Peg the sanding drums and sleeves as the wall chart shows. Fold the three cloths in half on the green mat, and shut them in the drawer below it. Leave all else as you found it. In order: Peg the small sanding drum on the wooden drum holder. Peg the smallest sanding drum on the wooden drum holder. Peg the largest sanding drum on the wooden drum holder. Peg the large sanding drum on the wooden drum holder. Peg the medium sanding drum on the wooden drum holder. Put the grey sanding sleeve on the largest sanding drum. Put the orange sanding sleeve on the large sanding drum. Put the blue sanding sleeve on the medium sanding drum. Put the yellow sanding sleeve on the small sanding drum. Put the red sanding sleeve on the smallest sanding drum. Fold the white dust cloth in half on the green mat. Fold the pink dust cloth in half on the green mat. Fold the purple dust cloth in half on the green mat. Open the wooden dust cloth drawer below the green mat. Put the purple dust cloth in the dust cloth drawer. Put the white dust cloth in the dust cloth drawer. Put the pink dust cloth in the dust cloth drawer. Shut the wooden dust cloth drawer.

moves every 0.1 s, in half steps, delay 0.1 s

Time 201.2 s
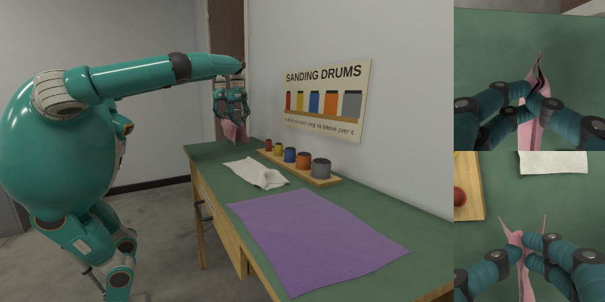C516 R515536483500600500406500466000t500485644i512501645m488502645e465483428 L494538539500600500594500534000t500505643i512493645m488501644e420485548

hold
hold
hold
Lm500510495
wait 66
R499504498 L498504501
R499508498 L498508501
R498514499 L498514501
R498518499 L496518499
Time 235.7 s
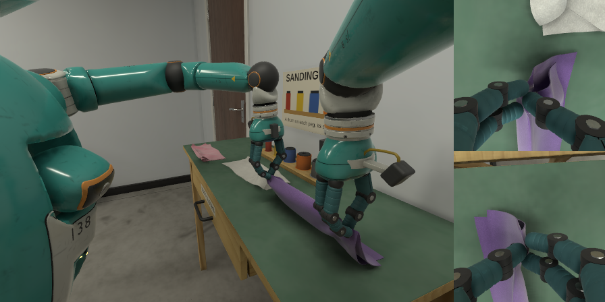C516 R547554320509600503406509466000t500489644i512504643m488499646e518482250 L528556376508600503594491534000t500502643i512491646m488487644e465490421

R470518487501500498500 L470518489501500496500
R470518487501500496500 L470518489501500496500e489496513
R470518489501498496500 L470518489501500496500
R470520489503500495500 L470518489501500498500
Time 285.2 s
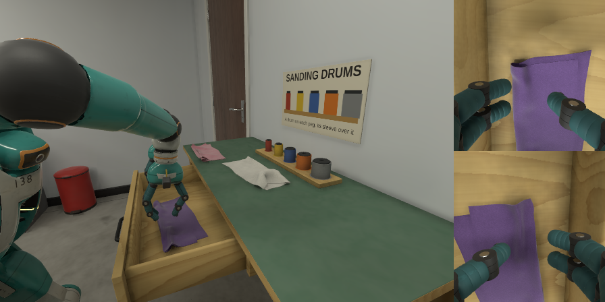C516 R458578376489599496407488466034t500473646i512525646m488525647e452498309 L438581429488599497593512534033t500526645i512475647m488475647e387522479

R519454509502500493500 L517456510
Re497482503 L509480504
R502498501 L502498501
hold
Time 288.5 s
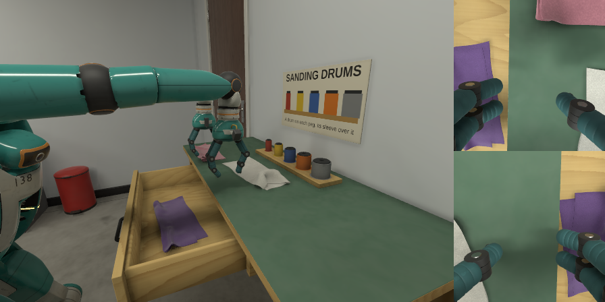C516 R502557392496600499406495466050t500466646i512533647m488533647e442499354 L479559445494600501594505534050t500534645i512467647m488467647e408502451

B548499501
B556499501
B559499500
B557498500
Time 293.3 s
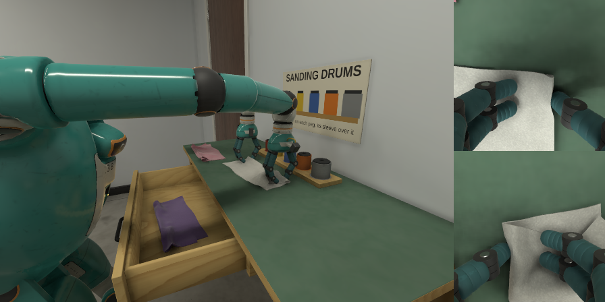C516 R543571407497600499406497466025t500474646i512518646m488516647e491502356 L520572458496600501594504534029t500528646i512481647m488482647e449510471

R491504496t500506500i500496500m500495500 L491504498t500494500i500505500m500505500
R491504496t500506500i500496500m500495500 L491504498t500495500i500504500m500505500
R493504496t500506499i500496500m500495500 L493504498t500495500i500504500m500505500
R493504498t500507499i500496500m500495500 L493504498t500494500i500504500m500505500
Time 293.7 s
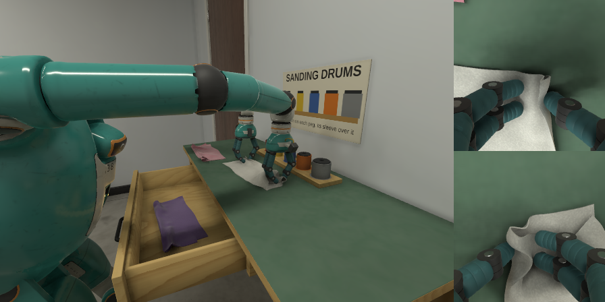C516 R542571406497600499406497466017t500478646i512513646m488511647e493501354 L518572457495600501594504534018t500522646i512487646m488488647e448511473

R493504498t500507499i500495500m500495500 L491504498i500504500m500505500
R495504497i500495500m500495500 Lt500494499i500504500m500505500
Rt500506500i500496500m500495500 Lt500493499i500505500m500505500
R499504498498500501500t500506500i500495500m500495500 Lt500493499m500506500
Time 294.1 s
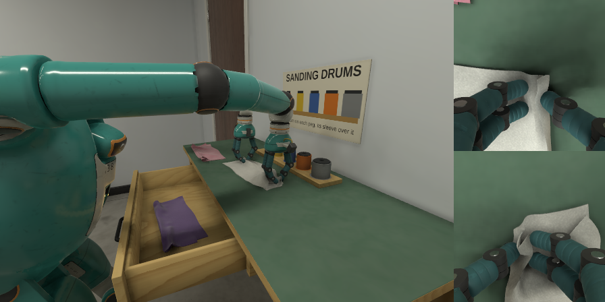C516 R541571406497600499406496466006t500483646i512508646m488505647e493501352 L517572457495600501594504534010t500519646i512491646m488493647e447511474

Rt500506499i500495500 Lt500494499i500505500
Rt500502499i500495500 L500506500t500498499i500505500m500506499
Rt500505498i500499499m500496498 Li500506500
Rt500509497i500496498m500493497 Lt500496499i500502499m500503499
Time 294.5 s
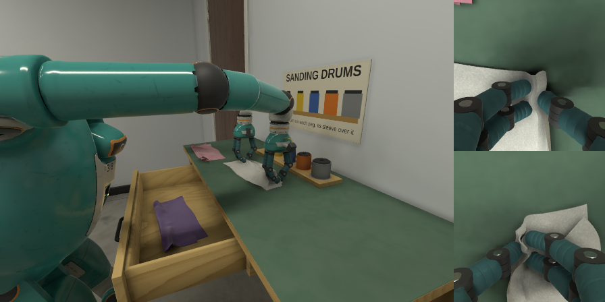C516 R540570406497600499406496466001t500485646i512504647m488503648e493501352 L517572457495600500594505534004t500517646i512494647m488497647e447511474

Rt500513495i500494497m500491496 Lt500492497i500504498m500504498
Rt500514494i500493496m500490495 Lt500487495i500507496m500507496
Ri500494497 Lt500486494i500508496m500509495
Rm500491496 Lm500507496
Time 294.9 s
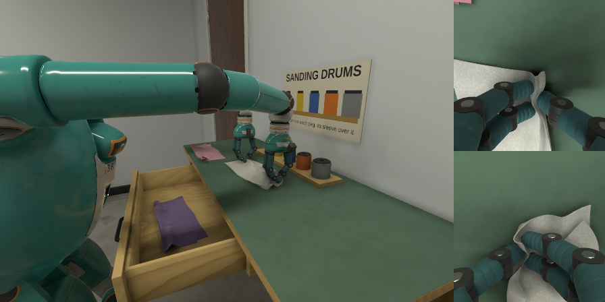C516 R541571406497600499406496466000t500488645i512501645m488501647e493501352 L517572457495600501594504534000t500514645i512497645m488500646e447511474

hold
Lt500489496
R499504498t500516493i500492496m500488494 Lt500485494i500508497m500509496
R499502498i500491496 L498502499t500484493i500509496m500510495
R499500498t500517492i500491495 L498500499
R499498498 L498498501i500509496
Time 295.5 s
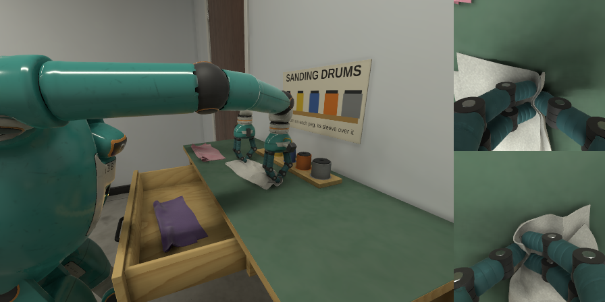C516 R541571406497600499406496466000t500488645i512501645m488501647e493501352 L517572457495600501594504534000t500513645i512498645m488500646e447511474

R499496498 L500496500
Rm500487494 L500496500
R500496500 L500496500
R498494501 L498494501
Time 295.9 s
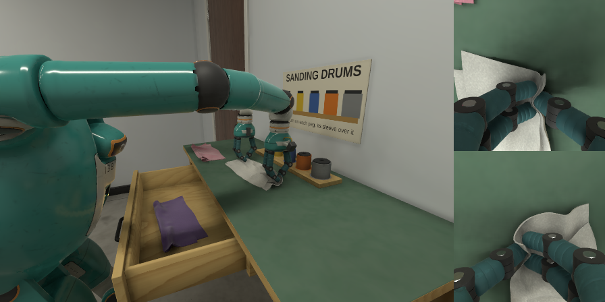C516 R540570406496600498406496466000t500489645i512502645m488501647e493500352 L517572457495600501594505534000t500513645i512499645m488500646e447511474

R498490499 L498490501
R498486499 L498486499
R498484499 L497482497
R496480499 L495478497
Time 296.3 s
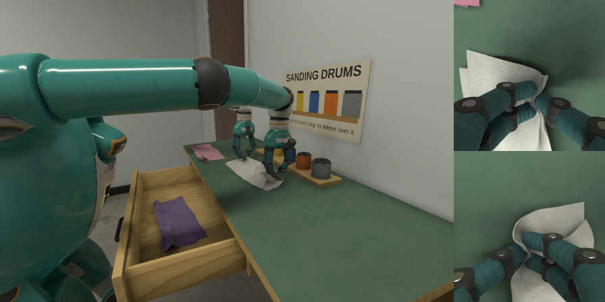C516 R540567406497600498406496466000t500489645i512502645m488501647e493499351 L517569457495600501594505534000t500513645i512499645m488500646e447510475

R494476500 L495476497
R494474500 L495474497
R496480499 L495480497
hold
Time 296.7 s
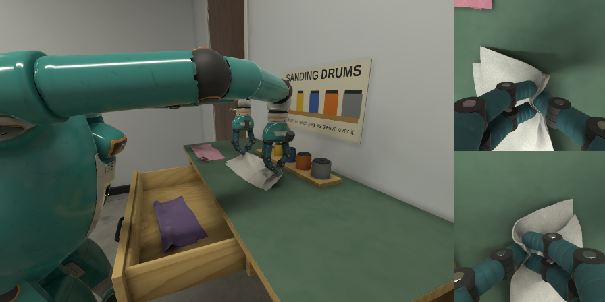C516 R539562405497600498406496466000t500489645i512502645m488501647e494495350 L516563456495600501594505534000t500513645i512499645m488500646e447507476

hold
hold
hold
R500494500 L500496500
R498488499 L500490500
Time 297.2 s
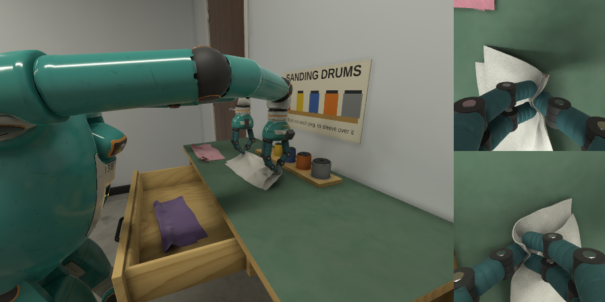C516 R539561405496600498406496466000t500489645i512502645m488501647e494495349 L515563456495600501594505534000t500513645i512499645m488500646e446507477

R498482499 L498482501499500498500
R498476499501500498500 L496476499
R496468499 L496468499499500496500
R495460495501500498500 L496462499
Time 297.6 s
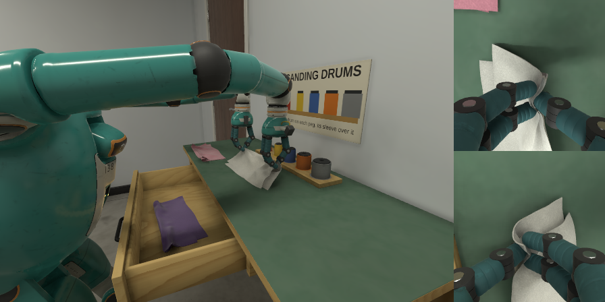C516 R538557405497600499406497466000t500489645i512502645m488501647e494492348 L515559456496600500594504534000t500513645i512499645m488500646e446505478

R492456494501500498500 L494458500499500496500
R488452495501500498500 L491454498
R481454493499500498500 L487454497501500498500
R477456492499500498500 L482456494501500498500
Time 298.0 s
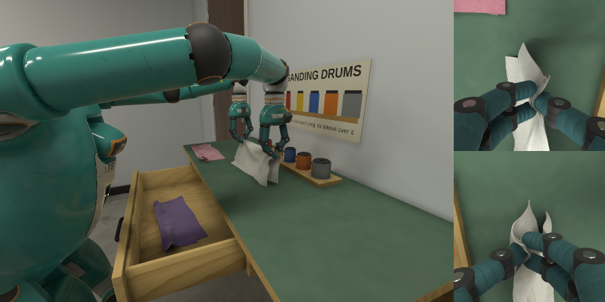C516 R537548404499600500406499466000t500489645i512502645m488501647e494486343 L514550456498600500594501534000t500513645i512499645m488500646e444501481

R474462488 L480460493
R472468489 L479466491
R475476490 L481474493
R480482493 L484480494
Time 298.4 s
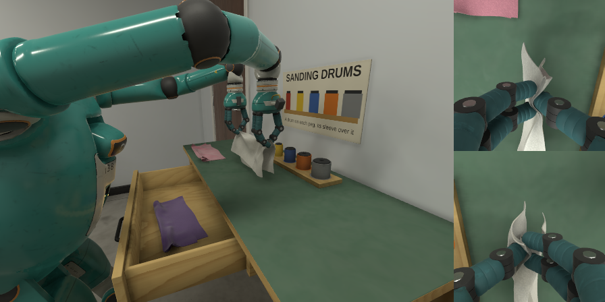C516 R531539402501600500406500466000t500489645i512502645m488501647e494480338 L510541454500600500594500534000t500513645i512499645m488500646e442497484

R486486495 L487486497e492484510
R491492496 L491490498e492480508
R495496497
hold
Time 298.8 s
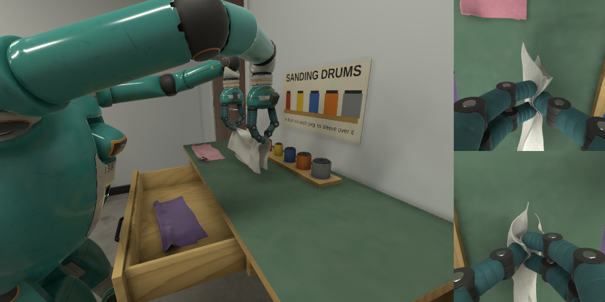C516 R528536401500600500406500466000t500489645i512502645m488501647e494478335 L507538453500600500594500534000t500513645i512499645m488500646e441494486

L500500500
L500500500
hold
hold
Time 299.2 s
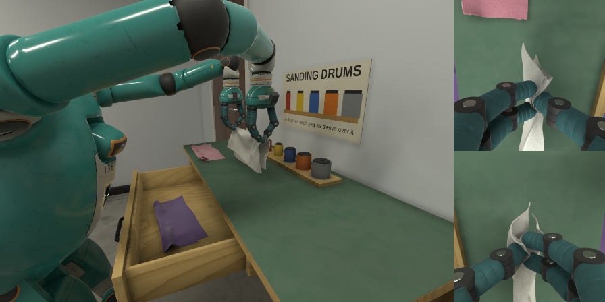C516 R527536401500600500406500466000t500489645i512502645m488501647e493478335 L507538453499600500594500534000t500513645i512499645m488500646e441493486

hold
hold
hold
hold
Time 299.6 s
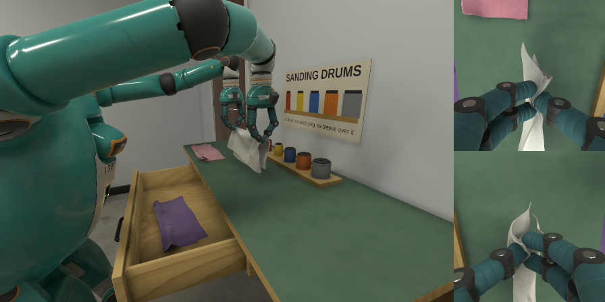C516 R527536401500600500406500466000t500489645i512502645m488501647e493478335 L507538453500600500594500534000t500513645i512499645m488500646e441493486

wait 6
B496500500
B486500500
B473500500
L493494496499500498500 B459500500
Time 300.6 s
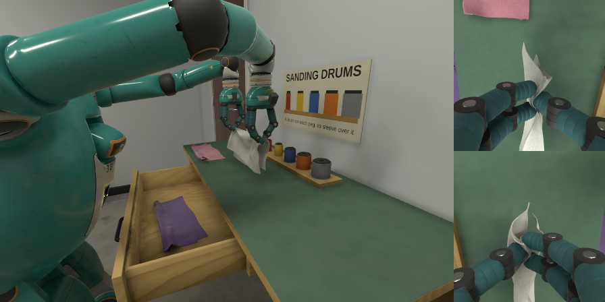C516 R526537400500600500406500466000t500489645i512502645m488501647e491478334 L505539453499600500594501534000t500513645i512499645m488500646e439494485

B448500500
B442501500
B440501500
L501502502 B441500500
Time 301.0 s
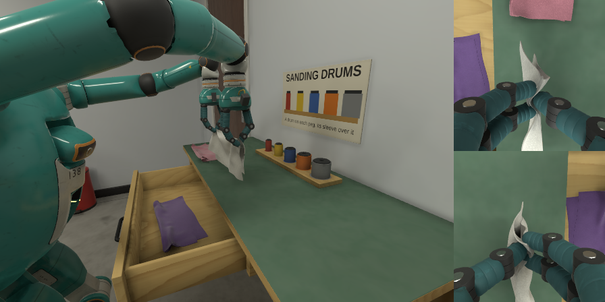C516 R506536393500600500406500466000t500489645i512502645m488501647e472478327 L485538445500600500594500534000t500513645i512499645m488500646e419493478

L501502502 B447500500
B457500500
B468500500
B482500500
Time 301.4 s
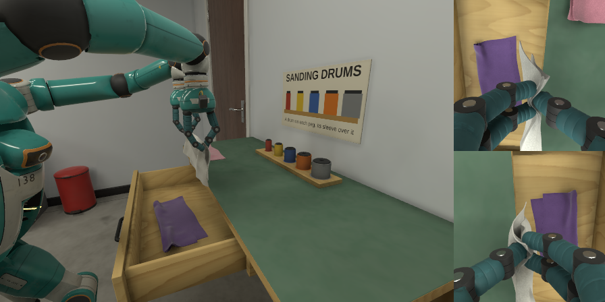C516 R483535384500600500406500466000t500489645i512502645m488501647e450478319 L462537437500600500594500534000t500513645i512499645m488500646e397494470

hold
hold
hold
hold
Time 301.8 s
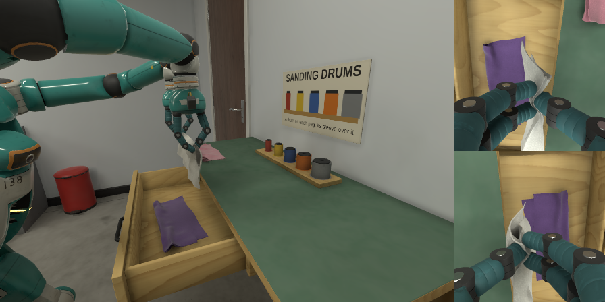C516 R479536383500600500406500466000t500489645i512502645m488501647e445478317 L459538436500600500594500534000t500513645i512499645m488500646e393494469

hold
hold
hold
hold
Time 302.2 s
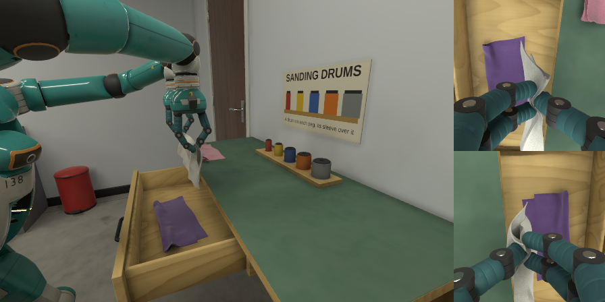C516 R479536383500600500406500466000t500489645i512502645m488501647e446478317 L459538436500600500594500534000t500513645i512499645m488500646e393494469

hold
hold
hold
hold
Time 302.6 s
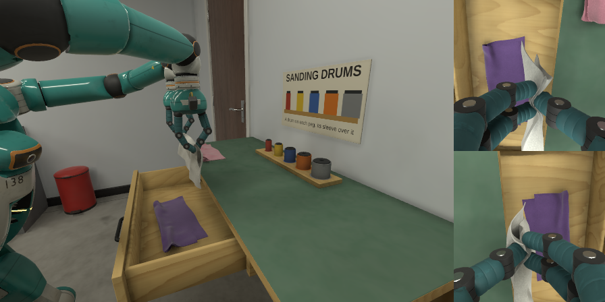C516 R479536383500600500406500466000t500489645i512502645m488501647e446478317 L459538436500600500594500534000t500513645i512499645m488500646e393494469

hold
hold
hold
hold
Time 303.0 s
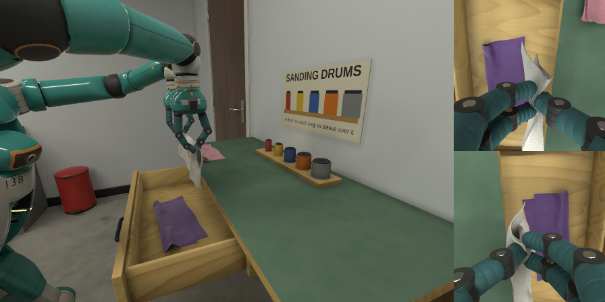C516 R479536383500600500406500466000t500489645i512502645m488501647e446478317 L459538436500600500594500534000t500513645i512499645m488500646e393494469

hold
hold
hold
hold
R496504499 L496504499
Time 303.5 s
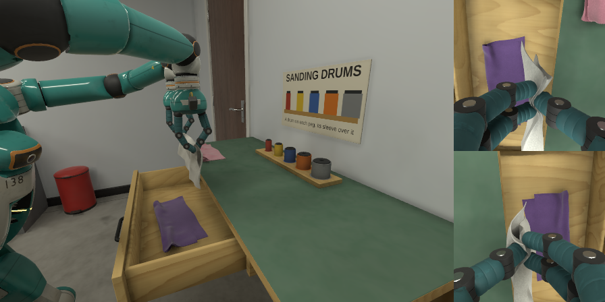C516 R479536383500600500406500466000t500489645i512502645m488501647e446478317 L459538436500600500594500534000t500513645i512499645m488500646e393494469

R491506496 L491506496
R486510493501500502500 L486510495
R481512493499500502500 L482512494499500502500
R477518492499500502500 L475518492499500504500
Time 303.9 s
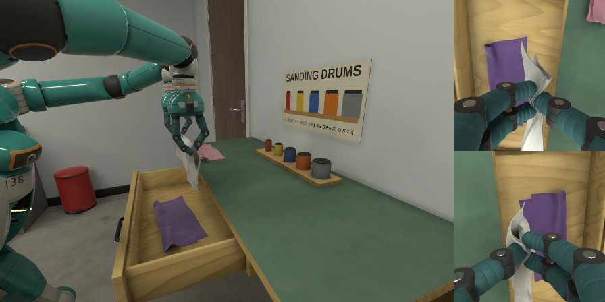C516 R477538382499600500406499466000t500489645i512502645m488501647e446478316 L457540435500600500594500534000t500513645i512499645m488500646e392494470

R470520489499500502500 L470522489499500504500
R465524487499500504500 L466524488
R463526485499500504500 L461526488499500502500
R463528485499500504500 L461528488499500504500
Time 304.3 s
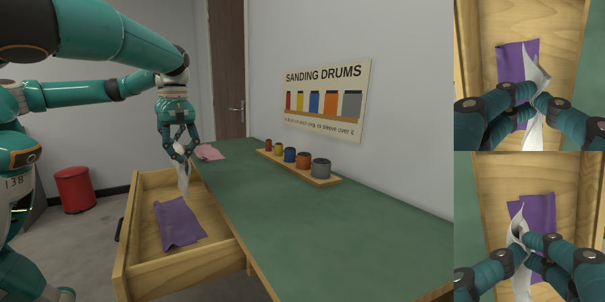C516 R470542380497600499406497466000t500489645i512502645m488501647e446479312 L450544433498600499594503534000t500513645i512499645m488500646e389497473

R463528485499500504500 L464528489499500504500
R463528487499500504500 L464530489497500505500
R465530487 L464532489
R465532487499500504500 L466532488499500504500
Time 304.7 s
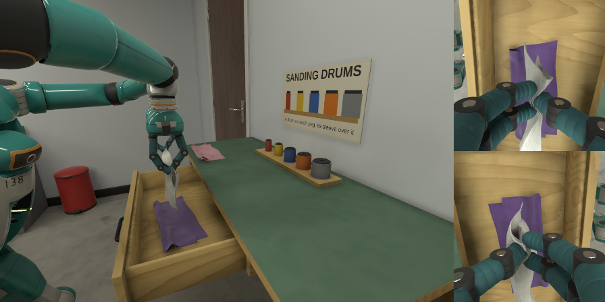C516 R462549377495600498406494466000t500489645i512502645m488501647e446481307 L441551430495600498594506534000t500513645i512499645m488500646e386501477

R468534488499500504500 L468534488
R470536487 L472536489499500502500
R472538489499500502500 L473538491499500502500
R475536490 L475536492499500502500
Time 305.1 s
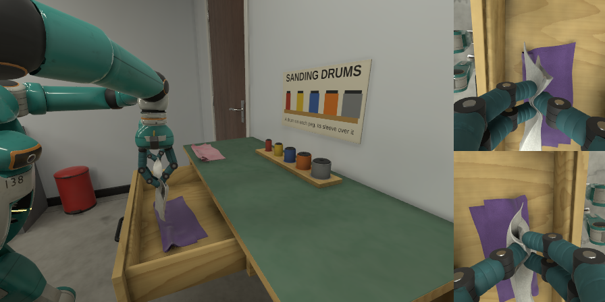C516 R455556374493600498406492466000t500489645i512502645m488501647e447484304 L434558428493600497594508534000t500513645i512499645m488500646e384505480

R477534492499500504500 L478534494499500504500
R481528493 L482528494
R486522493 L486524493
R491516496 L489516497
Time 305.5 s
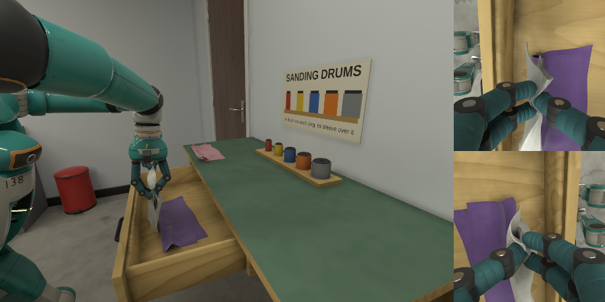C516 R451563373491600497406490466000t500489645i512502645m488501647e447487303 L430565426491600497594510534000t500513645i512499645m488500646e382509481

R493510498 L493510498
R496506499498500501500 L496506499
hold
hold
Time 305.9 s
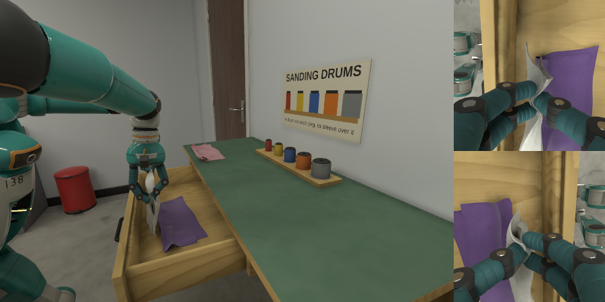C516 R449565372490599496406490466000t500489645i512502645m488501647e447489303 L428567426491600497594510534000t500513645i512499645m488500646e381511481

hold
hold
hold
hold
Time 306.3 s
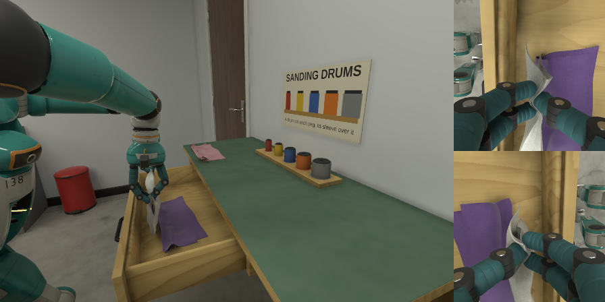C516 R449565372490599496406490466000t500489645i512502645m488501647e447489303 L428567426491600497594510534000t500513645i512499645m488500646e381511481

hold
hold
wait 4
R500504500 L500504500
R500508500 L502508499
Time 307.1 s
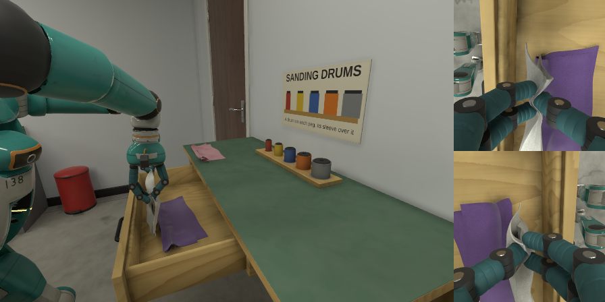C516 R449565372490599496406490466000t500489645i512502645m488501647e447489303 L428567426491600497594510534000t500513645i512499645m488500646e381511481

R502512499 L502514501
R502516499501500498500 L502516501499500498500
R504522501 L505520503501500498500
R509526504501500496500e502506506 L509524504503500495500
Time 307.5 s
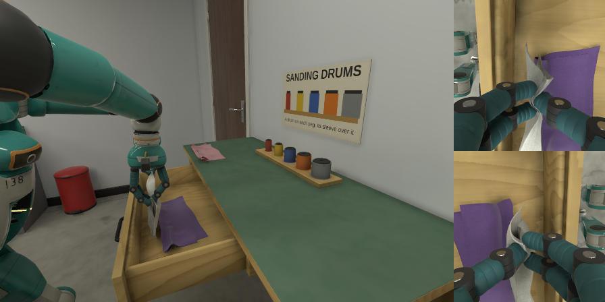C516 R450568372491600497406490466000t500489645i512502645m488501647e448490303 L429570426491600496594510534000t500513645i512499645m488500646e381512481

R516526506502500493500e502506508 L516526506502500493500
R523522508504500493500e502508506 L521526509502500493500
R525522508502500493500 L523522510502500493500
R527520509502500493500 L527520509502500493500
